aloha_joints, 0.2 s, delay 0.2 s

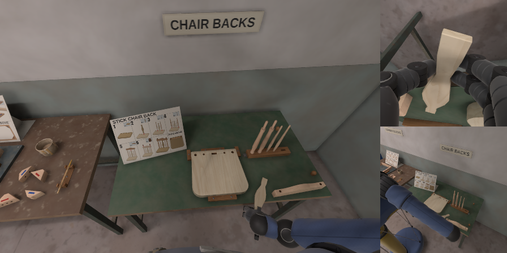R joints 21 62 -94 122 18 -78 2, 371 -363 8, 36 -30 -88, 37 91 -16, 19, tips 0 -21 176, 15 19 177, -15 22 178. Torso joints 904. Base. Camera 131 -11 997, 66 -2 -75, -3 -100 0
[0.372, 1.076, -1.645, 2.138, 0.316, -1.365, 0.032, 0.12, 0.000, -0.021, 0.176, 0.015, 0.019, 0.177, -0.015, 0.022, 0.178, 0.904, 0.000, 0.000, 0.000]

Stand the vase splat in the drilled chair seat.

[0.370, 1.076, -1.642, 2.138, 0.314, -1.365, 0.032, 0.26, 0.000, -0.031, 0.176, 0.015, 0.031, 0.177, -0.015, 0.031, 0.178, 0.904, 0.000, 0.000, 0.000]
